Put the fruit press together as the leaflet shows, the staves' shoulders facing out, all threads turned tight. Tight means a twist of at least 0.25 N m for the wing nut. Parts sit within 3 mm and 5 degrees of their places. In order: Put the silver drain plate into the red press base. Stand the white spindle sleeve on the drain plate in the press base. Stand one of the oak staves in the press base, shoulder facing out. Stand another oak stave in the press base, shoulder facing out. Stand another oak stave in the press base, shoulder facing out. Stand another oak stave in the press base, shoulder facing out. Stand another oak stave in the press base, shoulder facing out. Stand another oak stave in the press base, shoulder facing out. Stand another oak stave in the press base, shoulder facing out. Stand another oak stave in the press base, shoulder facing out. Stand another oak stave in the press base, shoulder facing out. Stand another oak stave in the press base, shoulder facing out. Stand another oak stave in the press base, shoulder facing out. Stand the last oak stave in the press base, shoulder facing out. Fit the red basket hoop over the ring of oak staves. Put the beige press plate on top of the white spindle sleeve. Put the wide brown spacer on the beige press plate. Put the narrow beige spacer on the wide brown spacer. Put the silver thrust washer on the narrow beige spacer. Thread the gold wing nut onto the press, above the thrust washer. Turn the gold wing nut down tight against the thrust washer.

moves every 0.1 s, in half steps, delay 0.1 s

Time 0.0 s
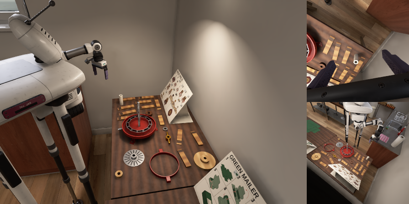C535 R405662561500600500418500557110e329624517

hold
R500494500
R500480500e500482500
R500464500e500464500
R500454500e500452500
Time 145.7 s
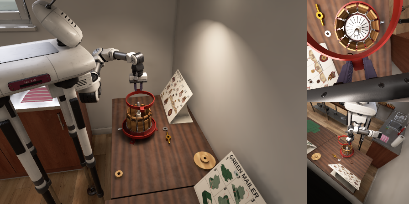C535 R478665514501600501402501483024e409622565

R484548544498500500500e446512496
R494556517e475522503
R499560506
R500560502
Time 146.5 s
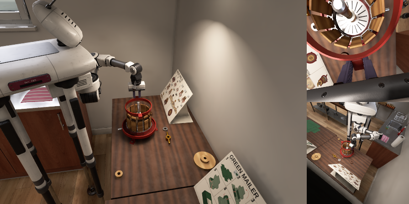C535 R475687522500600501402500483024e396631566

R500506498
hold
hold
R498504498496500501500
R498512498494500501500
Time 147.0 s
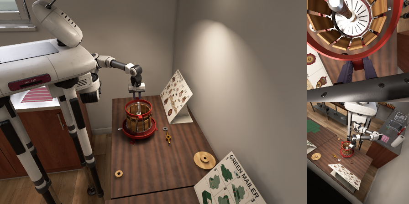C535 R475689522500600501401501483024e396633566

R500522498
R500528500
R500530500
R500530498
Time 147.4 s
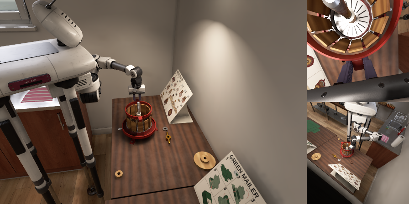C535 R475693522500600499402500483024e396635567

R498528498
R500522500
R502516502508500502500
R500512502512500503500
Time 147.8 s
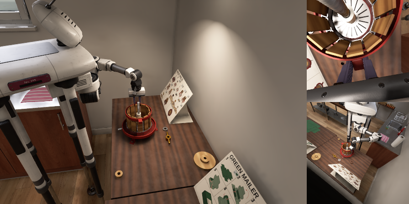C535 R475698522501600498402501483024e395638567

R498506500506500501500
R500502500498500502500
hold
hold
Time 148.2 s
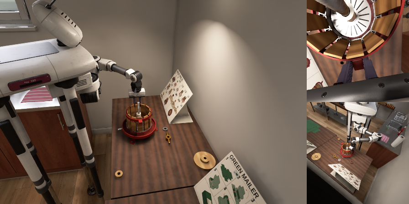C535 R475699522500600501402500482024e397637567

hold
hold
hold
hold
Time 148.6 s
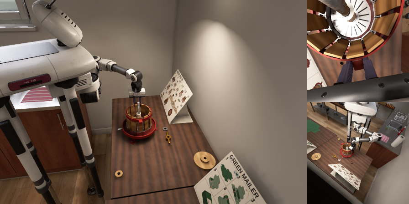C535 R475699522500600501402500482024e397638567

hold
hold
hold
hold
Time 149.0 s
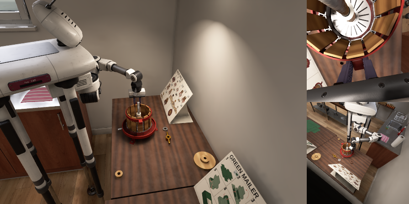C535 R475699522500600501402500482024e397638567

hold
hold
R500498498502500500500
R500498498506500501500
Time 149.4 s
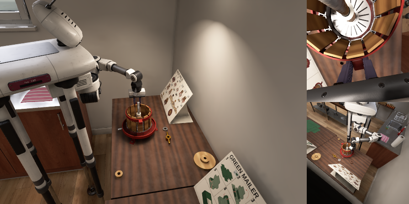C535 R475699522500600501402500482024e397638567

R500500500508500502500
hold
R500502500502500500500
hold
hold
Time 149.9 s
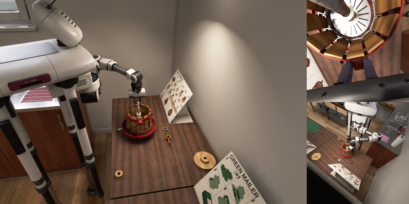C535 R475699522499600503402500482024e398636567

R500498500498500500500
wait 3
R500498500498500500516
R500500500500500500500
hold
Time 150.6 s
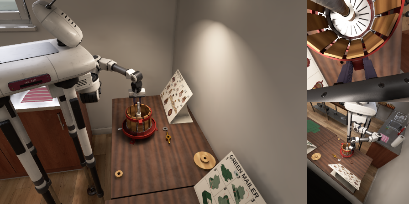C535 R475699522499600503402500482024e398636567

hold
hold
hold
hold
R499488504502500500500
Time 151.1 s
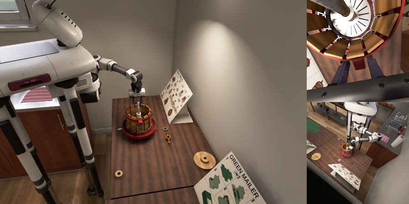C535 R475699522499600503402500482040e398636567

R497468512504500501500
R498446520
R499436522500502500500
R512436513500506500500
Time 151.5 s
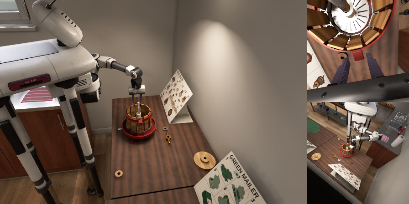C535 R474691525499600505402500482040e397633566

R531444499500512498530
R559456474500518498500
R582470450498524498500
R597484429501528496500
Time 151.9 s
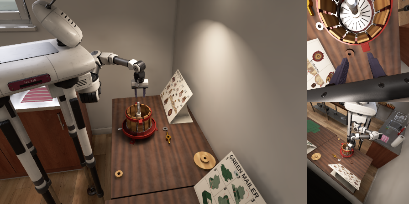C535 R483681523501600505400501492052e402628566

R604496418503530497500
R607504413503530495500
R606510410505530495500
R604516408505528495500
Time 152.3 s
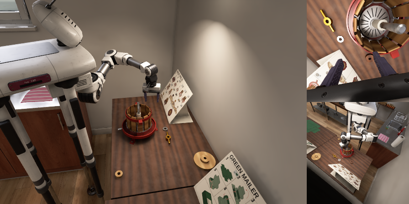C535 R504680506504600506401503513070e430624563

R602520408507528495500
R602524410507530495500
R600528409510530494500
R600532409510528494500
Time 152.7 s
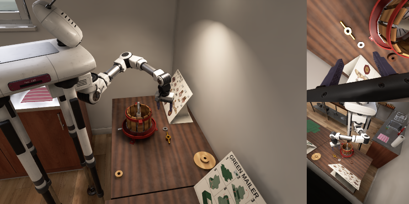C535 R525684487508599510406504534070e458624551

R600534409510528494500
R599538411511528494500
R597540411512528492500
R597544411512528490500
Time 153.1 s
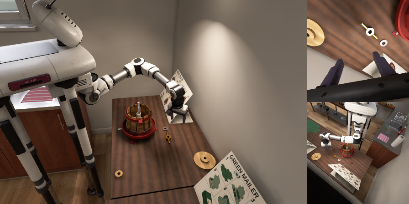C535 R545691469514598515415504552070e479627532

R597546413512528490500
R596552415512528490500
R596554417514528491500
R594562418515528489500
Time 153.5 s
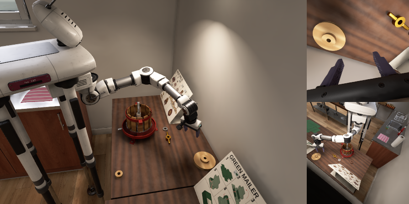C535 R565700451522595520427503568070e493633510

R591566422513526488500
R575572437510524490500
R555572457510518492500
R531564478508512493500
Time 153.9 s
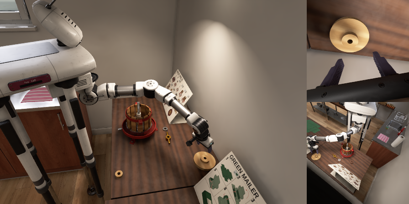C535 R582714436532592524440500580070e499643486

R516550493
R506532501
R502516502
R500504502
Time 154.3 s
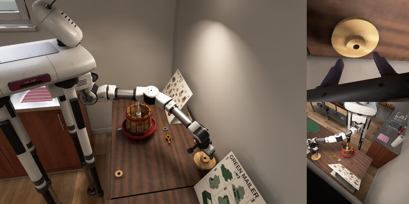C535 R585722433535590525443499582070e500649478

hold
hold
hold
R500520500
R500540500
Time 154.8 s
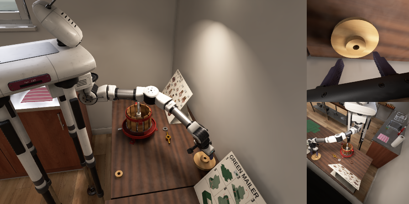C535 R585723434535590525443499582070e500649479

R500552500
R500546500
R500532500
R500518500500500500460
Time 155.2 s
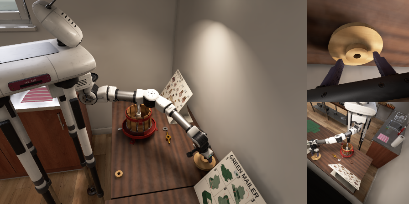C535 R585731434535590525443499582070e500654477

R502508500500500500460
R500504500500500500460
hold
R500500500500500500460
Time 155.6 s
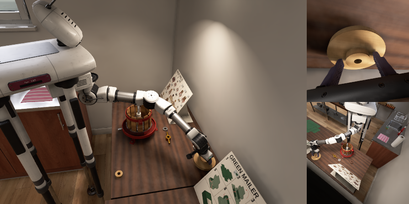C535 R585734434535590525443499582066e499656476

R500500500500500500460
R500500500500500500490
R500500500500500500490
R500500500500500500490
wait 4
R500474500
R498448500498498500500
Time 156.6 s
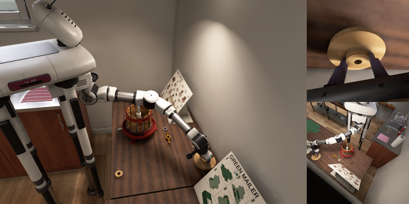C535 R585734434535590525443499582050e499656476

R492430500492488500500
R482428500485474501500
R465426503472448504500
R448424503462428506500e495470560
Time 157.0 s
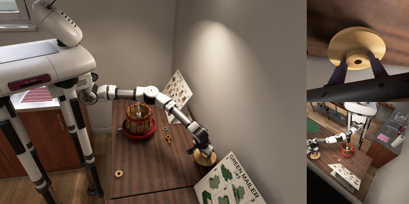C535 R583722434533592523436504577050e500649481

R435424506458416507500e492478574
R430424509457412509500e486480583
R425426514461412512500e482476584
R422424518462410514500
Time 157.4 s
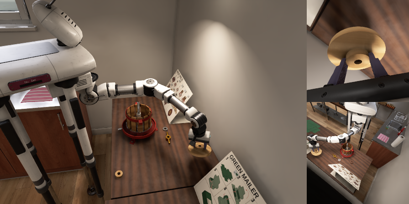C535 R571707435519598510406516529050e498643495

R418424521464410517500
R416424527465410519500
R415424533469410522500
R412424536470408524500
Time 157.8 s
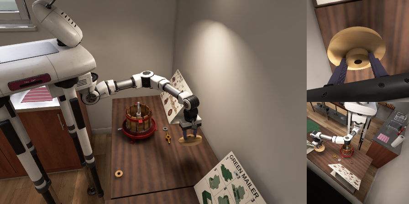C535 R554692439509599492407505464050e492639513

R409426542474408525500
R408426547476410527500
R404428555477410532500
R402430563478410534500
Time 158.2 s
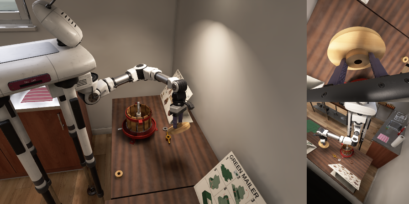C535 R536677447503597476448481417050e481635532

R399436570482410535500
R398440574486410538500
R396446582487410540500e379480578
R397452588491412543500
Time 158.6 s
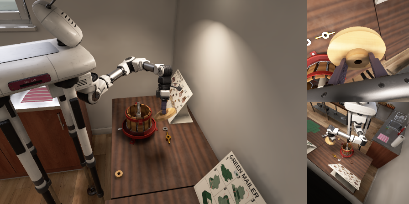C535 R516663461500593464513464408050e461630550

R397464596495414544500
R401476599498416545500
R404492602501416543500
R411506599503420542500
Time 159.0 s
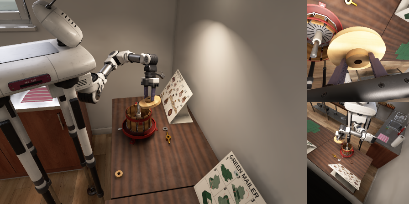C535 R495656480497591458573474436050e432625563

R429526581504432538500
R453540557506450530500e422494499
R477544530504472517500
R491538512
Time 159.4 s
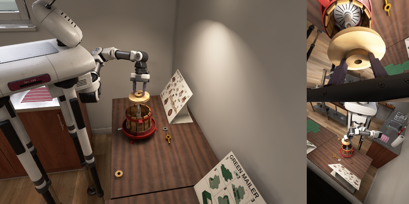C535 R480660496494591459598497478050e407622565

R500522502
R500508500
hold
hold
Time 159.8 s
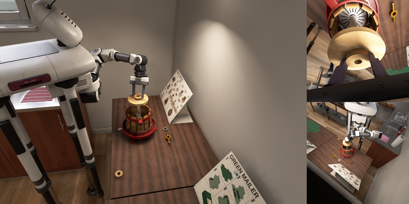C535 R479666497493591459598500482050e405623565

R502504500
R502512502
R502518502498500500500
R500526500
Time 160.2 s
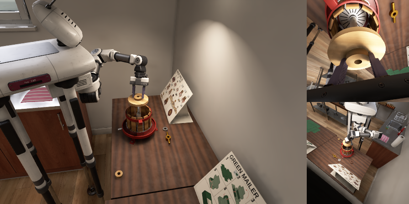C535 R479667498493591459598500482050e405624565

R500544500
R500562500
R500576502
R500578500
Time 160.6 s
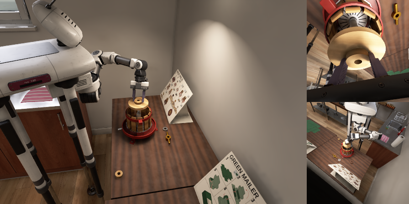C535 R479676498493591458598499482050e405628566

R500562500
R500544500e501522504
R500532500e503518503
R500526500e499516504
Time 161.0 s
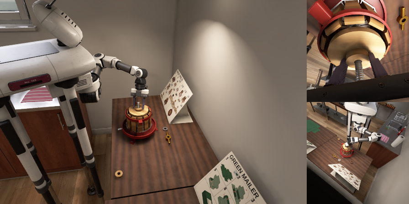C535 R479689498493591458598499482050e405633567

R500516500
hold
hold
R500502500500500500518
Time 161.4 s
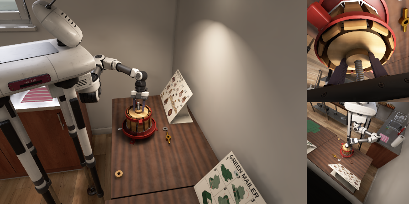C535 R479693498493591458598499482050e405635568

hold
hold
hold
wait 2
R500496502
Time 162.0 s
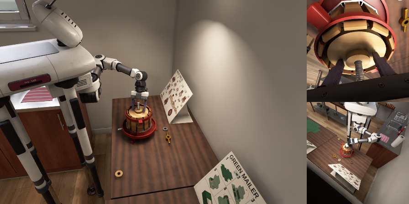C535 R479693498493591458598499482068e405635568

R502478511
R504458519
R505442526
R504436529
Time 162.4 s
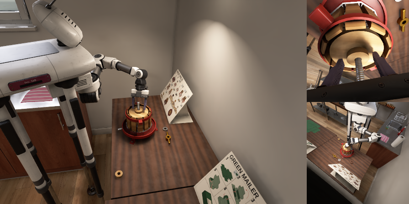C535 R479689500493591458598499482068e404634567

R507434534
R508438539
R514456548500504498500
R519482562500506498505
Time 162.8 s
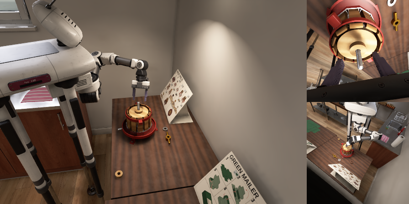C535 R481676507493591459598499482068e402628566

R530518580501512496500e511528506
R535552592501516496500e518546510
R536584590503518497500e522556511
R533602583503520497500
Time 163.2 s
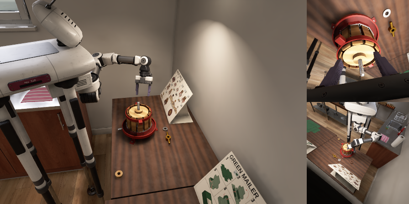C535 R486677522493591459597497475073e403633567

R529614574502524498500
R525620565504526501500
R522622558503528503500
R519618553502530502500
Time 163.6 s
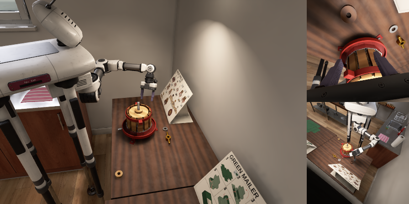C535 R492699538487591462592497460073e410645569

R513606542501526504500
R508588528501520504500
R505566513502512502500
R503546505
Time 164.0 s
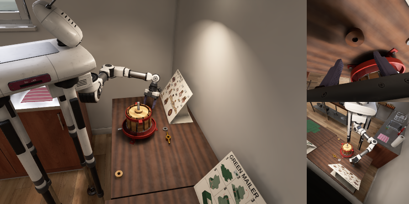C535 R495721547477591465583499444073e419654568

R500524500
R500508500
hold
hold
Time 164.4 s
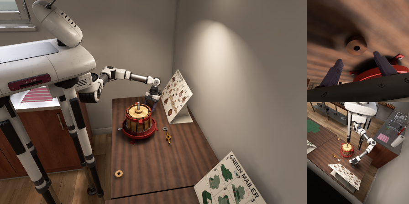C535 R495727547476591466582500442073e420657567

R500520500
R500540500
R500550498
R500546500
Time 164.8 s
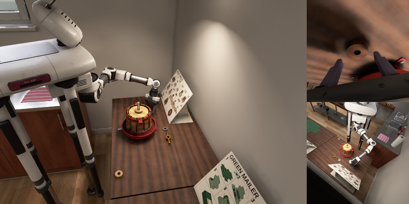C535 R495732547476591466582500442073e421659567

R500532500e503522497
R500518500500500500460e505518497
R500508500500500500460
R500504500500500500460
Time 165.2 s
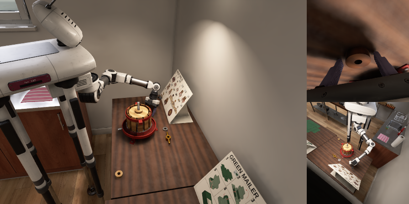C535 R495738547476591466582500442073e422663566

hold
hold
R500500500500500500460
R500500500500500500490
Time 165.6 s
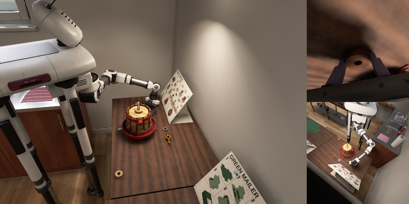C535 R495738547476591466582500442055e422663566

R500500500500500500490
R500500500500500500490
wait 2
R500476500
R500450500
R500428498500498500500
R502418492498494498500
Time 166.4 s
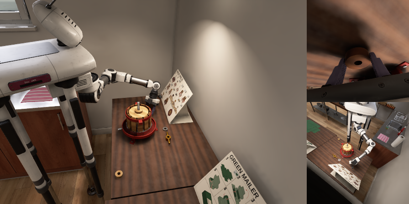C535 R495734547476591466582500442055e421661567

R502398482497488495500
R499380469495482495500
R495370458493480494500
R492370453493480494500
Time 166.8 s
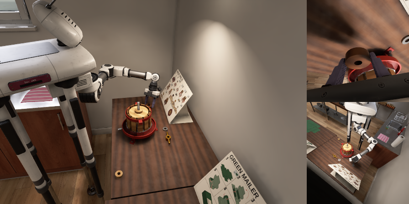C535 R495713543482591463586497449055e416651568

R489372448493480496500e469450499
R484376441494480499500e472454498
R480382432496482501500
R475388425496482501500
